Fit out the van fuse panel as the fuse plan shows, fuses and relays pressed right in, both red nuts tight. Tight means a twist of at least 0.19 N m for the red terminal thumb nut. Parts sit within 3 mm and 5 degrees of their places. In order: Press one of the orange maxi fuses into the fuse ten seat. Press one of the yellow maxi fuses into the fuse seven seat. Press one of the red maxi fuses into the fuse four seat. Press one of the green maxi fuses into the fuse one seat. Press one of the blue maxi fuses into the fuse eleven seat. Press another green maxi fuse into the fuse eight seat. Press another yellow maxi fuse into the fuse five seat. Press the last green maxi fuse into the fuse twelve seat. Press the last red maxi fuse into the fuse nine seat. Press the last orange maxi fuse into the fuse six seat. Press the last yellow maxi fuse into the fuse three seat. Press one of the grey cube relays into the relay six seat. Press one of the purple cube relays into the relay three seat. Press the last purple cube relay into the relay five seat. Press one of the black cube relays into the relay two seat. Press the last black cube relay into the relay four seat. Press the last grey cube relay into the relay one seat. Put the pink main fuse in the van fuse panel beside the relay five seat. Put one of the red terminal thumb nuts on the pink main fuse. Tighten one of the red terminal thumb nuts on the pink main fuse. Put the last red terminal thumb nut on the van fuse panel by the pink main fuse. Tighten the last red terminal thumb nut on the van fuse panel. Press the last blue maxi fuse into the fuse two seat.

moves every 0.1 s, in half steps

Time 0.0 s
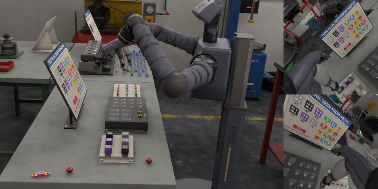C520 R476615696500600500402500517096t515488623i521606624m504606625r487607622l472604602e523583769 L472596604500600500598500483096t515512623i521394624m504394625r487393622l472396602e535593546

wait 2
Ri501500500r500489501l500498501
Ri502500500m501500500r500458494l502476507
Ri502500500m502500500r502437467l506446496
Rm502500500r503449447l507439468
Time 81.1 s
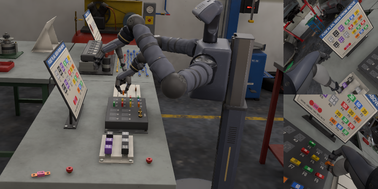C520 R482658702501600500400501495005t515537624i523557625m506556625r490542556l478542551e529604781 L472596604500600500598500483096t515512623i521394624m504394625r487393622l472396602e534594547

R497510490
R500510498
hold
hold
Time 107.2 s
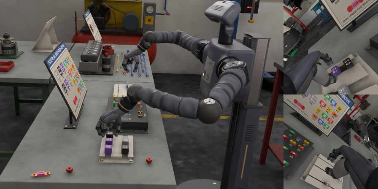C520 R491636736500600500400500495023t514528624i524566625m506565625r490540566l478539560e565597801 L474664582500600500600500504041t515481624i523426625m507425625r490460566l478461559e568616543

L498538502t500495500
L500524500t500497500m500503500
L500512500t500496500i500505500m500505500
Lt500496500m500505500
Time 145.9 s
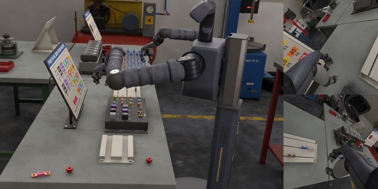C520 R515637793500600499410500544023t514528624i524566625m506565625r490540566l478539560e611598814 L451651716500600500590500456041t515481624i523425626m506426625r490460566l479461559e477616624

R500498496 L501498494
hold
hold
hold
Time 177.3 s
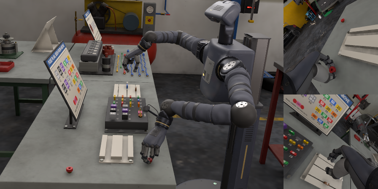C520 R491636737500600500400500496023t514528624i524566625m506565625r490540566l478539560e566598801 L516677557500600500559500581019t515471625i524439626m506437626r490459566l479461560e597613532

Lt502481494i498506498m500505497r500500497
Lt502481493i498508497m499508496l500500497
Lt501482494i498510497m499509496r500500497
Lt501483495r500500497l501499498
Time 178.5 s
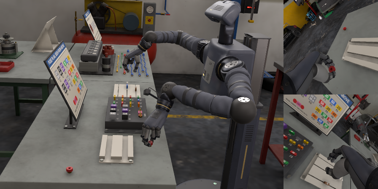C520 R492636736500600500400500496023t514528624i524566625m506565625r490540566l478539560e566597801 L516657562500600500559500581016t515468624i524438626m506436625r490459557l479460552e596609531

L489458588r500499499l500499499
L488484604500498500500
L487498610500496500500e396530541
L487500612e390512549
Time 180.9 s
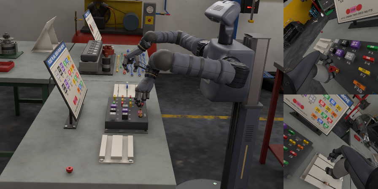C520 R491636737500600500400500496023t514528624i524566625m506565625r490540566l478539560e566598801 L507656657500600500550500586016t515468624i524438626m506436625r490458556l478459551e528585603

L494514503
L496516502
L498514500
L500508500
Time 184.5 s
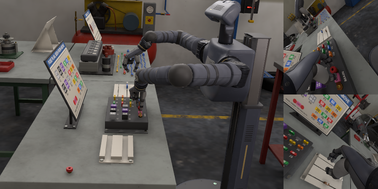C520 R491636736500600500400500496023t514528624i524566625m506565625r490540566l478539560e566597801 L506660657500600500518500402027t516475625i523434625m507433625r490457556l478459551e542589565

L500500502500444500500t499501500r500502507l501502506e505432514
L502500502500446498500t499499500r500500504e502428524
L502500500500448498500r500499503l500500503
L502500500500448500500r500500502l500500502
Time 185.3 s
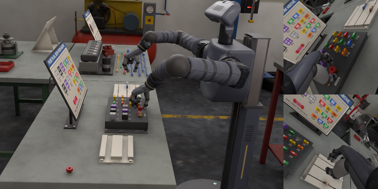C520 R491636736500600500400500496023t514528624i524566625m506565625r490540566l478539560e566598801 L506661656501600500590499456031t515476624i523430626m507430625r490459564l478461559e539582571

L500498504500396502500r500501501e457508575
L500500502500394500500r500500501
L500500500498392498500e461512592
L502502500498392498500
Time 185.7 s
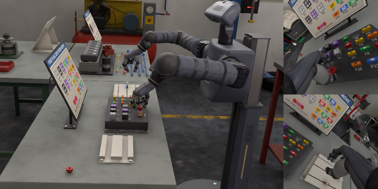C520 R491636737500600500400500496023t514528624i524566625m506565625r490540566l478539560e566598801 L506660657500600501595500532031t515476624i523430626m506430625r490460566l479461559e531585588

L500500500498394498500t500497500i500503500m500502500
L502502500498394498500t500495500i500505500m500504500e480530576
L504502500498394498500t500495500i500505500m500504500e488498578
L502500502498408498500t500495500i500506500m500504500e497472567
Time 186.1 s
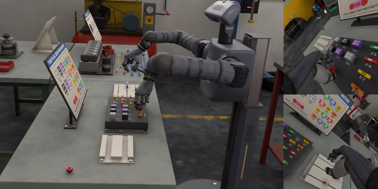C520 R491636736500600500400500496023t514528624i524566625m506565625r490540566l478539560e566597801 L506661657500600500535500594022t515471624i523435626m506434625r490460566l479461559e527589604

L500498502500428500500t500496500i500506500m500504500e501476546
L500498500500456500500t500496500i500506500m500502500
Lt500495500i500501500m501500500
Lt501495498i500504498m500503498
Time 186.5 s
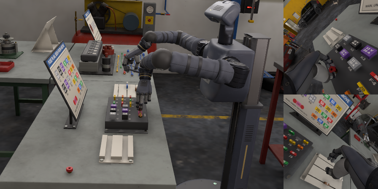C520 R491636736500600500400500496023t514528624i524566625m506565625r490540566l478539560e566598801 L506660657500600500509500600018t515469625i524438626m506434626r490460566l479461559e527586610

Lt502489496i499506497m500506497r500500497l500500498
Lt502488496i499508498m499507498
L502500500500520500500r500500497l501500497
L504500500500548500500i498507498m500506498r500500497
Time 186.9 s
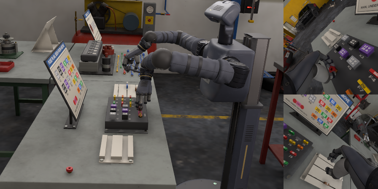C520 R491636737500600500400500496023t514528624i524566625m506565625r490540566l478539560e566598801 L506660657500600500520500598016t516468624i524439626m506436625r490460563l479460557e527585610

L504500500500574500500t501488497l501499498e507470473
L502500500502594500500t500486496i498508497m500506498r500500497l500500498
L502500500500604500500t500485495i499509497m500506498l500500498
L502500500500606500500t500484495i499510497r500499497l500500498e519468434
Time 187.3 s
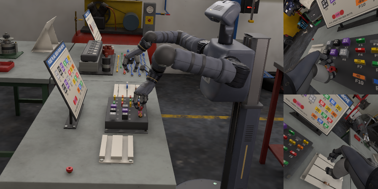C520 R491636737500600500400500496023t514528624i524566625m506565625r490540566l478539560e566597801 L506661657500600500579500562016t516468624i524439626m506436625r490460559l479460554e529580601

L500500498500606500500m500507497l500499498
L500500498500606500500t500484495i498509497r500499498l500499498e529480413
L498500498500606500500r500499498l500499498
L498500498502606500500e541490409
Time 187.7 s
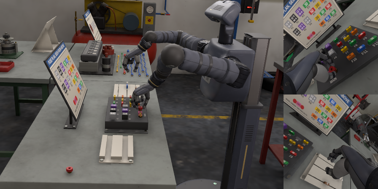C520 R491636737500600500400500496023t514528624i524566625m506565625r490540566l478539560e566597801 L507661657500600499600500497015t516469624i524439625m506437625r490459557l478459552e535575584

L498498498502604500500
L498500500502602500500m500506498r499499499e535476452
L498500500502580500500
L498498500502550502500
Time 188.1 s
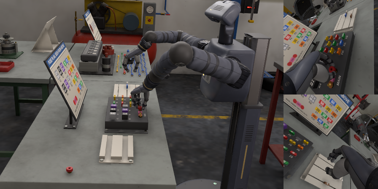C520 R491636736500600500400500496023t514528624i524566625m506565625r490540566l478539560e566597801 L507661657500600499570499429016t516469624i524440625m506437625r490458556l478459551e542570574

L496498500502532500500
L496498500502528500500
L498498502500528500500
L498498502500528500500e501462534
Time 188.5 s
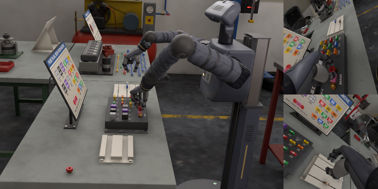C520 R491636736500600500400500496023t514528624i524566625m506565625r490540566l478539560e566597801 L507661656500600499553499415016t516469624i524440625m506437625r489458556l478459551e543563577

L494498503500526500500
L494498503500530502500
L496500502502540500500e493612426
L496500500502550500500e493636430
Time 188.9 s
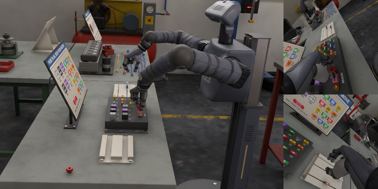C520 R492636736500600500400500496023t514528624i524566625m506565625r490540566l478539560e566597801 L507661657500600499533499406016t516470625i524441625m506438625r489458556l478459551e542573571

L496498500502556500500t499482494i499506498m500504499r500499500e494626456
L496498502500558500500t499490497i499504499m500502499e492602481
L498500502500560498500t500499500i500501500m500501500r500501500
L496500502502538498500t500501500i500499500m500499500r500501500
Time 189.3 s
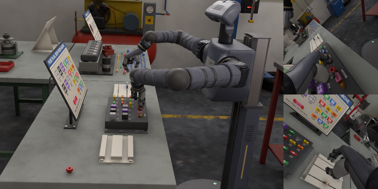C520 R491636736500600500400500496023t514528624i524566625m506565625r490540566l478539560e566597801 L507661656500600499491499400017t517471625i524439626m506438625r490457556l478459551e540594566

L498500502502490500500t499503500i500498500m500497500
L500500500500454500500t498503500i500496500m500495500e513456489
L500500500500444500500t498504500i500492500m500494500r500500502l500501501
L500498500500444500500m500496500r500500504l500501503e509432507
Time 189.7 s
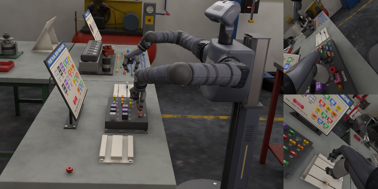C520 R491636737500600500400500496023t514528624i524566625m506565625r490540566l478539560e566598801 L506661657500600500518500402028t516475625i524433626m506432625r490458557l478459552e541588566

L500498500500446500500t499501499r500501503
L500500498500448498500r500501506l501501506
L502500500500450498500e502464516
L502500500500452500500r500501505l500500503
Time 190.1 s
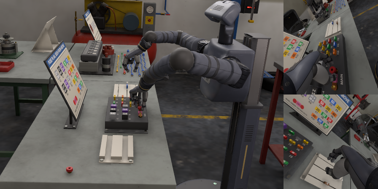C520 R491636737500600500400500496023t514528624i524566625m506565625r490540566l478539560e566597801 L507661657500600500553499415030t515476624i524431626m506431625r490459564l479461558e542575569

L500500500500452500500r500500502l500500502
L500500500500448500500r500500502
L500500500500432500500
L500498500500412500500
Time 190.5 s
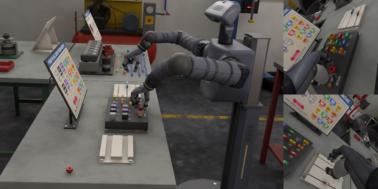C520 R491636736500600500400500496023t514528624i524566625m506565625r490540566l478539560e566598801 L507661656501600500585499448030t515476624i524431626m506431625r490460566l478461559e541580569

L498498502500400500500e461518556
L498500502500396500500
L500502502498394500500e457508589
L502502500498394500500
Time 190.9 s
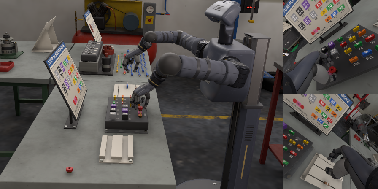C520 R491636737500600500400500496023t514528624i524566625m506565625r490540566l478539560e566597801 L506660657500600501597500522030t515476624i524431626m506431625r490460566l478461559e533584583

L502500500498394500500e467520592
L502500500498394498500t500499501i499503500m500502501
L502502502498394498500t500496501i499506500m500504501e480528578
L502502502498394498500t500496500m500505500e487520568
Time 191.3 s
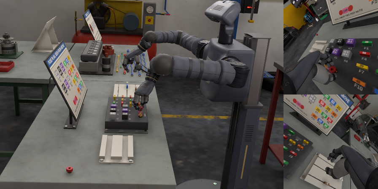C520 R491636737500600500400500496023t514528624i524566625m506565625r490540566l478539560e566597801 L506661657499600501552500585025t515474625i523435626m506434626r490460566l478461559e527589600

L502500502500408498500t500494500i500506500m500506500
L502500500500428498500t500494500i500506500m500506500
L502500500500478498500i500501500m500501500
L502500500500532498500t500498499i500503499m500503498e502486496
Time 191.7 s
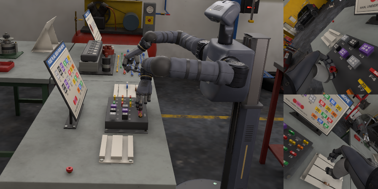C520 R491636736500600500400500496023t514528624i524566625m506565625r490540566l478539560e566597801 L506660657500600500521500598019t515470625i524437626m506436627r490460566l478461559e526593607

L502502500500572500500t501491497i499506498m500506497r500500499l501500499
L502502500500594500500t500485495i499510497m500509496r500500497l501500497e510466457
L502500500500604500500t500483494i498510496m500510496
L500500500500606500500i498510497r500500497e519468432
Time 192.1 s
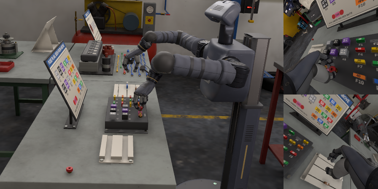C520 R491636737500600500400500496023t514528624i524566625m506565625r490540566l478539560e566597801 L506661657500600500579500561016t516469624i524439625m506437625r490460563l479461557e528586599

L500500500500606500500i498509497r500500497l501500498
L500498500502606500500m499508497l501499498e533478410
L500498500502604500500r500500497l500499498
L500498500500604500500e542488415
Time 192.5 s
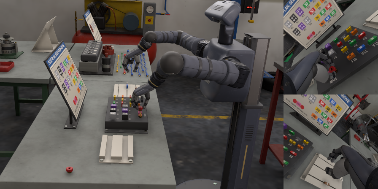C520 R491636736500600500400500496023t514528624i524566625m506565625r490540566l478539560e566598801 L507661657500600500599500487016t516469624i524439625m506438625r490460560l479460554e534582581

L500500500500602500500r500499497l500500498
L500500500502598500500e537480446
L498500500502584500500r500499498l500499498
L498498500502562500500
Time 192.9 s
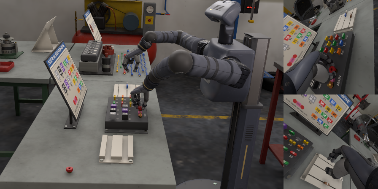C520 R491636736500600500400500496023t514528624i524566625m506565625r490540566l478539560e566597801 L507661657500600499569499428016t516469624i524439625m505438625r490459557l478459552e541577569

L498498500502548500500r500499498l500499499
L498500500500544500500
L496498500500544500500e500500502
L496498502500548500500e498552476
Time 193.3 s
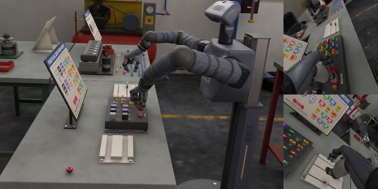C520 R491636737500600500400500496023t514528624i524566625m506565625r490540566l478539560e566597801 L507661657500600499545499411016t516470624i524439625m505438625r490458556l478458551e542573570

L498498502502552500500e496590464
L498498500502552500500e495600472
L498498502500554500500t499486496i499506498m500504498r500499500e494594484
L498498502500558500500t499495499i500502500m500502500
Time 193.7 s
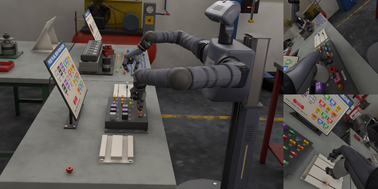C520 R491636736500600500400500496023t514528624i524566625m506565625r490540566l478539560e566597801 L507661657500600500502500400016t517470624i524439625m505439625r490458556l478458551e541593565

L498498502500556498500t500501500i500499500m500499500r500501500
L498500502500516498500t500502500i500498500m500498500r500501500
L500500502500468500500t499503500i500497500m500497500
L502498500500444500500t498503500i500496500m500495500e516448482
